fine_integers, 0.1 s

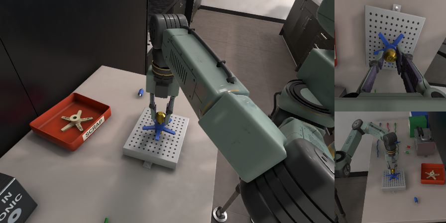R 577 -60 110, 0 0 -100, -100 7 0, 28. Base. Camera 583 367 511, -4 -74 -67, -100 -3 9
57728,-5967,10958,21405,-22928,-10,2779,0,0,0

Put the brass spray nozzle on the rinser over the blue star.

57727,-5967,10758,21410,-22930,-12,32,-13,8,0
